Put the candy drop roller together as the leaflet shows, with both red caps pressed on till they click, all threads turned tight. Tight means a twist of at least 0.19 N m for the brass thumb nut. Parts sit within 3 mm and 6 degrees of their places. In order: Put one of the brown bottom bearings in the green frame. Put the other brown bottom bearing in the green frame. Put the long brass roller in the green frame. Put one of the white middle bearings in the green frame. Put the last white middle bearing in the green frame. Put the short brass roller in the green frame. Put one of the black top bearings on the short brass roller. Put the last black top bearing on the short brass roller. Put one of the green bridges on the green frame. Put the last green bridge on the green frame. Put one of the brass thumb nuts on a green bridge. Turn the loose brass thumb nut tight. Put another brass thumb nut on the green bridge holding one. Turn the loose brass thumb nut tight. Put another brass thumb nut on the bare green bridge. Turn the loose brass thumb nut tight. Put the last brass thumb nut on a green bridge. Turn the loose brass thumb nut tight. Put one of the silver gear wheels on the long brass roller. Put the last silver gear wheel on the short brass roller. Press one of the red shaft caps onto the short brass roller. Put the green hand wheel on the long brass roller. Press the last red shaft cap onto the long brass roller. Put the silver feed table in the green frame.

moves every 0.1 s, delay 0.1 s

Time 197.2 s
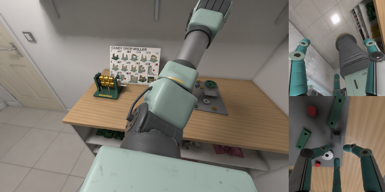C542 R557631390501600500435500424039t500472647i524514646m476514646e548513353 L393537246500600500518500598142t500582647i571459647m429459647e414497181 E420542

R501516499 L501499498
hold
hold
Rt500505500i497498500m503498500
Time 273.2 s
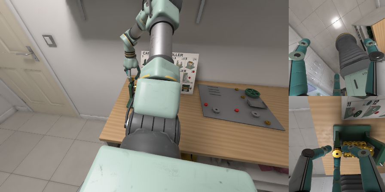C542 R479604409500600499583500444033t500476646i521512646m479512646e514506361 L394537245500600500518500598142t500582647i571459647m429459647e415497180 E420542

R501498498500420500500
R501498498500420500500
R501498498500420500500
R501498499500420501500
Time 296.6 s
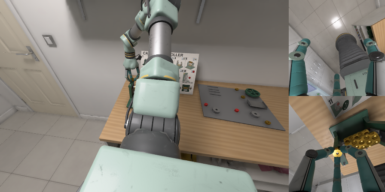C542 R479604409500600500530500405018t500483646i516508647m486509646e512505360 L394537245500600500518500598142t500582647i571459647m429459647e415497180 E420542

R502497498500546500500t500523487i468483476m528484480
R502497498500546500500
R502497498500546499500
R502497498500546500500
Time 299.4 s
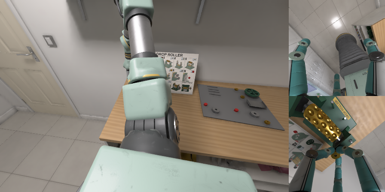C542 R479605408500600499400500490015t500485645i511500644m485514646e493500357 L394537246500600500518500598142t500582647i571459647m429459647e415497182 E420542

Rt501522486i472509485m523464474
hold
R501498499500500500500
hold
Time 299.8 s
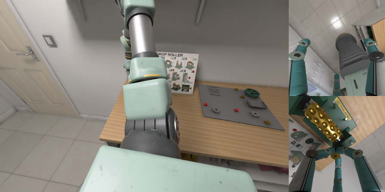C542 R479605408500600499401500486015t500485645i510501643m484514646e494500357 L394537246500600500518500598142t500582647i571459647m429459647e415497181 E420542

Rt501522487i473509486
R502499500t501522487i479501488
Rt501523487i494478490m525470476
hold
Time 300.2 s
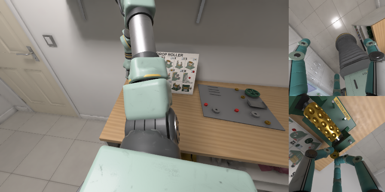C542 R479605407500600499401500486021t500483645i490514635m483511646e495499356 L394537246500600500518500598142t500582647i571459647m429459647e415497181 E420542

R502498499500500500500
hold
hold
hold
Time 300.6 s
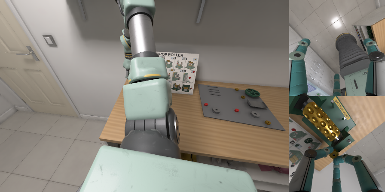C542 R479604407500600498401499487020t500481646i490512635m482509646e495499356 L394537246500600500518500598142t500582647i571459647m429459647e416497181 E420542

Rt500519491i498487496m521481485
Rt500506498i500496499m506494497
Rt500499500i501500500m499500500
Rt500498500i502501500m498501500
Rt500496499i503501500m497500499
Rt500495500i506501502m497500499
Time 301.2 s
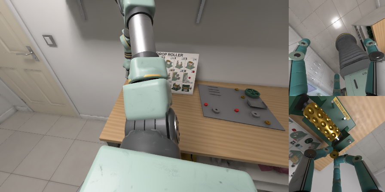C542 R479604407500600499401499487025t500479646i491514636m480511647e495499356 L394537245500600500518500598142t500582647i571459647m429459647e415497180 E420542

Rt500495500i522503507m496501499
Rt500498500i529505510m497502499
R502499497t500499500i535502510m499502500
Ri520498505m501501500
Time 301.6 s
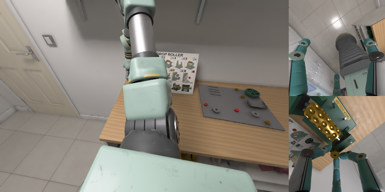C542 R479604407500600498401500487031t500474646i507516641m476512646e494499356 L394537245500600500518500598142t500582647i571459647m429459647e415497180 E420542

R501498499i506496502
R501494500i497497500
R502488502
R502482501
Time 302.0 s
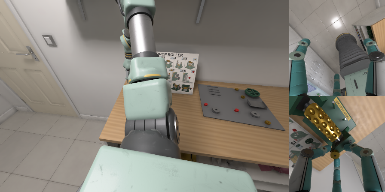C542 R479604407500600498401500486038t500474646i525514646m477513646e494499356 L394537245500600500518500598142t500582647i571459647m429459647e415497180 E420542

R502477500t500499500i500500501m499500500
R501475499
R501476499
R501483499
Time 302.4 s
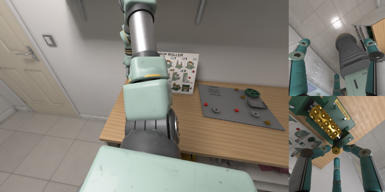C542 R479598408500600498401499486038t500473646i523514647m477513646e495496354 L394537245500600500518500598142t500582647i571459647m429459647e415497180 E420542

Ri500500499
hold
hold
hold
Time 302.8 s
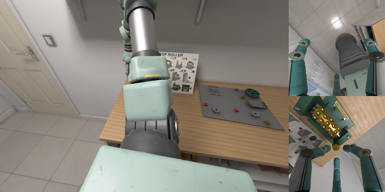C542 R479595408500600498401500486038t500473646i523513646m476513646e495495353 L394537245500600500518500598142t500582647i571459647m429459647e415497181 E420542

R503496498
R510490497
R520485497501501500500
R538487496501505500500
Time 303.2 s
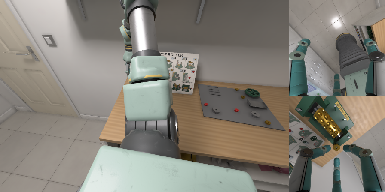C542 R481593408500600498401500486038t500473646i523514646m476513646e496494352 L394537245500600500518500598142t500582647i571459647m429459647e415497180 E420542

R554494496501509500500
R566502495500512499500
R571506495500512499500
R572508495500512499500
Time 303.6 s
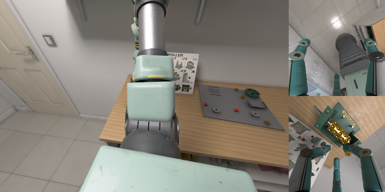C542 R497592407500600499400500496038t500473646i523514646m476513646e504491350 L394537245500600500518500598142t500582647i571459647m429459647e415497181 E420542

R572509495500511500500
R571509494500511500500
R572508494501511499500
R572508494501511499500
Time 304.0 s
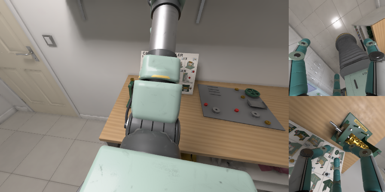C542 R520595406499600499400500508038t500473646i523514646m476513646e516492350 L394537245500600500518500598142t500582647i571459647m429459647e415497180 E420542

R572508495501512499500
R571510495500512499500
R569513495500512499500
R561525495500510499500
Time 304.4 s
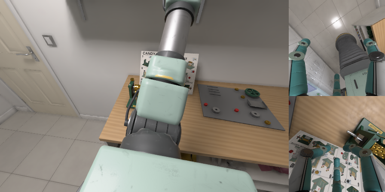C542 R542598405500600500402500521038t500473646i523514646m476513646e527495350 L393537245500600500518500598142t500582647i571459647m429459647e415497181 E420542

R551539496501508500500
R534552497e525537516
R519559498e518540519
R507554498500501499500e510536518
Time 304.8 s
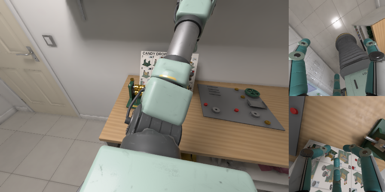C542 R558611404500600500404500529038t500473646i523514646m476513646e537504353 L393537246500600500518500598142t500582647i571459647m429459647e414497181 E420542

R502544498
R500526498
hold
hold
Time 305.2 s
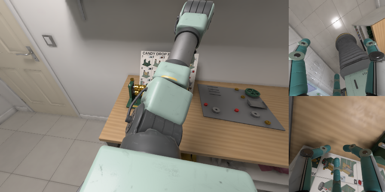C542 R558625403500600500405500530038t500473646i523514646m476513646e540514358 L393537245500600500518500598142t500582647i571459647m429459647e414497180 E420542

hold
hold
hold
B498500500
B493499500
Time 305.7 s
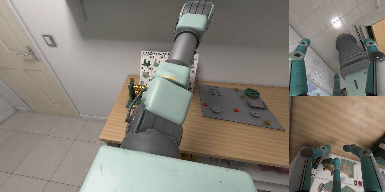C542 R558625404501600500405501530038t500473646i523514646m476513646e540515358 L393537245500600500518500598142t500582647i571459647m429459647e414497181 E420542

B484497500
R503499499 B474495500
B465493500
B457492500
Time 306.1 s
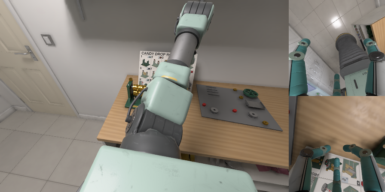C542 R560625403501600500405501530038t500473646i523514646m476513646e543515358 L394537245501600500518500598142t500582647i571459647m429459647e417497180 E420542

B449491500
B442490500
B437488500
B432487500
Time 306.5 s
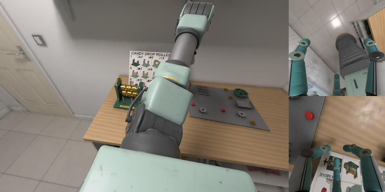C542 R559626404501600500405501530038t500473646i523514646m476513646e541515358 L394537245500600500518500598142t500582647i571459647m429459647e415497180 E420542

B429487500
B426487500
B424486500
B423486500
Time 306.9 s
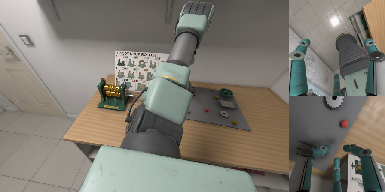C542 R559626404501600500405501530038t500473646i523514646m476513646e541515358 L394537245500600500518500598142t500582647i571459647m429459647e415497180 E420542

B425486500
B427486500
B430487500
B434488500
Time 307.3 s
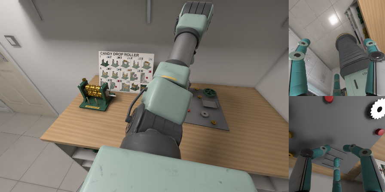C542 R558626404501600500405500530038t500473646i523514646m476513646e539515359 L393537245500600500518500598142t500582647i571459647m429459647e414497181 E420542

B440489500
B446490500
B453492500
B460493500
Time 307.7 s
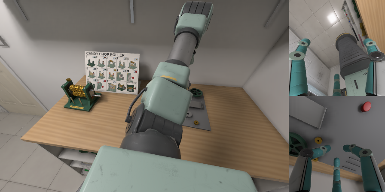C542 R558626404501600500405500530038t500473646i523514646m476513646e539515358 L393537245500600500517500598142t500582647i571459647m429459647e413497181 E420542

B469494501
B478496501
B488498500
hold
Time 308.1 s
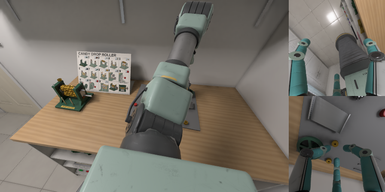C542 R558626404500600500405500530038t500473646i523514646m476513646e538515358 L393537245500600500517500598142t500582647i571459647m429459647e413497181 E420542

hold
hold
hold
hold
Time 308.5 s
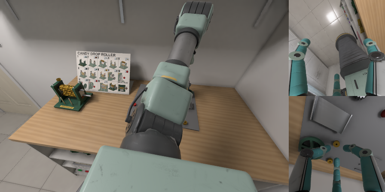C542 R558625404501600500405501530038t500473646i523514646m476513646e540515358 L393537245501600500518500598142t500582647i571459647m429459647e415497181 E420542

hold
hold
hold
hold
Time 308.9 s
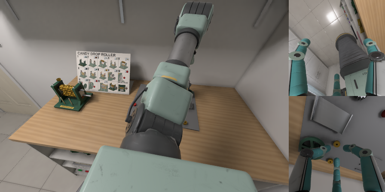C542 R558626404500600500405500530038t500473646i523514646m476513646e540515358 L393537245500600500518500598142t500582647i571459647m429459647e414497180 E420542

hold
hold
hold
hold
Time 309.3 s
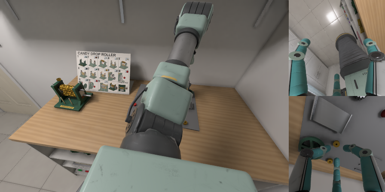C542 R559625404501600500405501530038t500473646i523514646m476513646e540515358 L393537245501600500517500598142t500582647i571459647m429459647e415497181 E420542

hold
hold
hold
hold
R501510499
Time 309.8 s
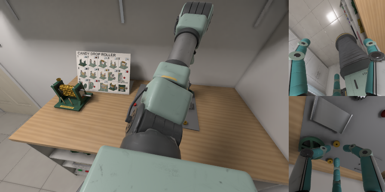C542 R558626404501600500405501530038t500473646i523514646m476513646e540515358 L393537245500600500518500598142t500582647i571459647m429459647e414497181 E420542

R501520499
R501529499
R501529499
R501527499
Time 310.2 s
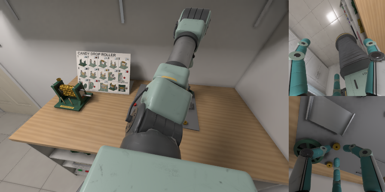C542 R559632404501600500405501530038t500473646i523514646m476513646e540519360 L393537245500600500518500598142t500582647i571459647m429459647e414497181 E420542

R501523498
R501515498
hold
R501501499 L501499498
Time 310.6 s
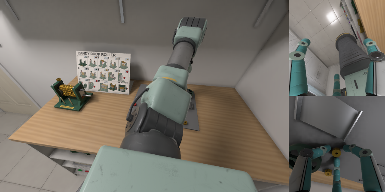C542 R559639403501600500405501530038t500473646i523514646m476513646e541525362 L393537245500600500518500598142t500582647i571459647m429459647e414497180 E420542

Rt500503500i497498500m503499500
Rt500511500i490494500m510495500
Rt500511500
R500499499500500501500t500510500i491495500m510494500
Rt500502499i497498498m503498498
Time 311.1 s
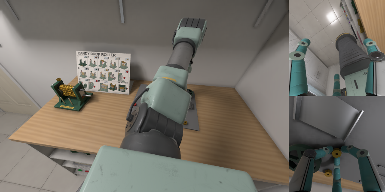C542 R559640404501600500405501530023t500481647i517510647m483510647e541526363 L393537245500600500518500598142t500582647i571459647m429459647e414497180 E420542

Rt500504497i493496496m507496496
Rt500505496i493496495m507496495
R501499499
Rm506496497
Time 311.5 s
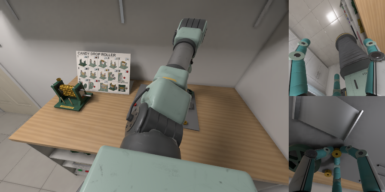C542 R558640404500600500405500530021t500482646i516509646m484509646e541526363 L393537245500600500518500598142t500582647i571459647m429459647e414497181 E420542

Ri494497497
hold
hold
hold
R501495499
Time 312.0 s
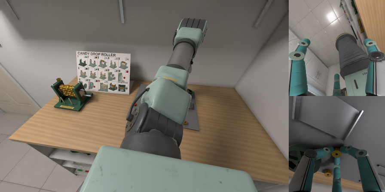C542 R559640404500600500405500530021t500482646i516509646m484509646e541526362 L393537245500600500518500598142t500582647i571459647m429459647e414497180 E420542

R501490499
R501483499
R501477499
R501469499
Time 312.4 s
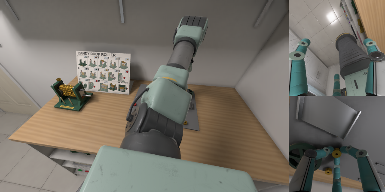C542 R559637404500600500405500530021t500482646i516509646m484509646e541524362 L393537245500600500518500598142t500582647i571459647m429459647e414497180 E420542

R500463498i495496498
R500462498
R500466498
R501477499
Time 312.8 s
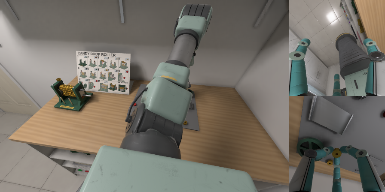C542 R559626403500600500405500530021t500482646i516509646m484509646e540516359 L393537245500600500518500598142t500582647i571459647m429459647e414497180 E420542

hold
hold
hold
hold
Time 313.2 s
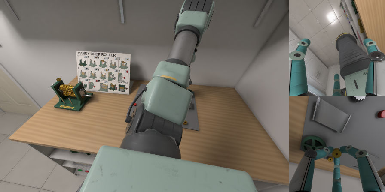C542 R559622404500600500405500530021t500482646i516509646m484509646e540513357 L393537245500600500518500598142t500582647i571459647m429459647e414497181 E420542

hold
B502500500
B510501500
B520502500
B532502500
